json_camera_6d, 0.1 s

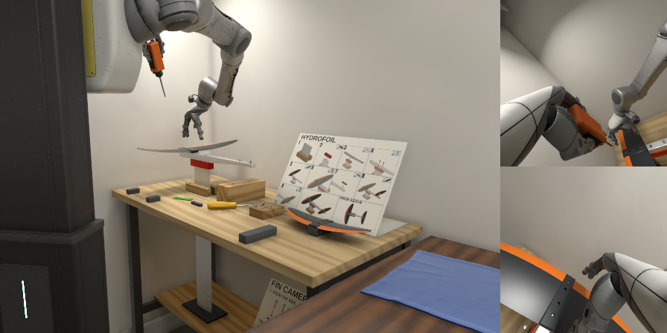R -249 -135 1691, -2 98 20, -64 -17 75, 100, tips 9 -6 134, 26 110 136, 7 111 136, -11 44 71. L -364 -421 1483, 14 84 52, -54 51 -67, 36, tips 14 -24 134, 25 -76 135, 7 -77 136, -11 -67 131. Base. Camera 391, 0 -99 -17
{"right": {"position": [-0.249, -0.135, 1.691], "rotation": [-0.771, 0.117, -0.626, -0.637, -0.167, 0.753], "gripper": 0.100, "thumb": [0.009, -0.006, 0.134], "index": [0.026, 0.110, 0.136], "middle": [0.007, 0.111, 0.136], "ring": [-0.011, 0.044, 0.071]}, "left": {"position": [-0.364, -0.421, 1.483], "rotation": [0.831, 0.182, -0.526, -0.538, 0.508, -0.673], "gripper": 0.036, "thumb": [0.014, -0.024, 0.134], "index": [0.025, -0.076, 0.135], "middle": [0.007, -0.077, 0.136], "ring": [-0.011, -0.067, 0.131]}, "base": [0.000, 0.000, 0.000]}

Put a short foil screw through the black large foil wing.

{"right": {"position": [-0.224, -0.129, 1.658], "rotation": [-0.793, 0.108, -0.600, -0.609, -0.172, 0.774], "gripper": 0.082, "thumb": [0.011, 0.004, 0.134], "index": [0.026, 0.101, 0.135], "middle": [0.007, 0.100, 0.135], "ring": [-0.010, 0.044, 0.071]}, "left": {"position": [-0.365, -0.422, 1.482], "rotation": [0.831, 0.184, -0.525, -0.538, 0.508, -0.673], "gripper": 0.021, "thumb": [0.015, -0.060, 0.121], "index": [0.023, -0.055, 0.129], "middle": [0.007, -0.062, 0.130], "ring": [-0.011, -0.066, 0.131]}, "base": [0.000, 0.000, 0.000]}
